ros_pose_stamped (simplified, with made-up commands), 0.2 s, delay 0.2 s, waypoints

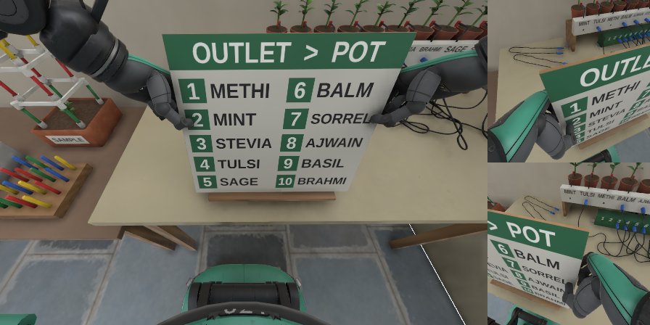R 408 -229 195, -32 52 -79, 93 0 -38, 0, tips 17 40 106, 19 57 108, 7 45 63, -10 42 56, -22 42 51. L 411 95 187, -35 -50 -79, -92 1 39, 0, tips 17 -33 108, 20 -49 108, 6 -47 65, -10 -43 56, -22 -42 51. Base. Head 0 43. Camera 172 0 408, 57 0 -82, 0 -100 0
right_pose: {position: {x: 0.4080, y: -0.2288, z: 0.1948}, orientation: {x: -0.706, y: -0.631, z: -0.055, w: 0.318}}
right_gripper: {position: 0.0000}
right_thumb: {thumb_x: 0.0172, thumb_y: 0.0402, thumb_z: 0.1064}
right_index: {index_x: 0.0185, index_y: 0.0568, index_z: 0.1082}
right_middle: {middle_x: 0.0066, middle_y: 0.0449, middle_z: 0.0628}
right_ring: {ring_x: -0.0099, ring_y: 0.0421, ring_z: 0.0559}
right_little: {little_x: -0.0220, little_y: 0.0419, little_z: 0.0507}
left_pose: {position: {x: 0.4107, y: 0.0949, z: 0.1872}, orientation: {x: 0.701, y: -0.637, z: 0.041, w: 0.318}}
left_gripper: {position: 0.0002}
left_thumb: {thumb_x: 0.0170, thumb_y: -0.0330, thumb_z: 0.1080}
left_index: {index_x: 0.0196, index_y: -0.0492, index_z: 0.1077}
left_middle: {middle_x: 0.0061, middle_y: -0.0473, middle_z: 0.0650}
left_ring: {ring_x: -0.0105, ring_y: -0.0425, ring_z: 0.0556}
left_little: {little_x: -0.0220, little_y: -0.0419, little_z: 0.0508}
base: {forward: 0.0000, left: 0.0000, turn_left: 0.000}
head: {pan: 0.001, tilt: 0.750}

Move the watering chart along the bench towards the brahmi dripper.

right_pose: {position: {x: 0.4072, y: -0.2279, z: 0.1969}, orientation: {x: -0.705, y: -0.632, z: -0.058, w: 0.317}}
right_gripper: {position: 0.0003}
right_thumb: {thumb_x: 0.0207, thumb_y: 0.0597, thumb_z: 0.0908}
right_index: {index_x: 0.0229, index_y: 0.0363, index_z: 0.0929}
right_middle: {middle_x: 0.0066, middle_y: 0.0449, middle_z: 0.0627}
right_ring: {ring_x: -0.0094, ring_y: 0.0409, ring_z: 0.0568}
right_little: {little_x: -0.0216, little_y: 0.0419, little_z: 0.0506}
left_pose: {position: {x: 0.4101, y: 0.0939, z: 0.1892}, orientation: {x: 0.701, y: -0.638, z: 0.041, w: 0.316}}
left_gripper: {position: 0.0000}
left_thumb: {thumb_x: 0.0198, thumb_y: -0.0501, thumb_z: 0.0951}
left_index: {index_x: 0.0249, index_y: -0.0296, index_z: 0.0898}
left_middle: {middle_x: 0.0062, middle_y: -0.0464, middle_z: 0.0642}
left_ring: {ring_x: -0.0107, ring_y: -0.0428, ring_z: 0.0553}
left_little: {little_x: -0.0213, little_y: -0.0411, little_z: 0.0514}
base: {forward: 0.0000, left: -0.0036, turn_left: 0.000}
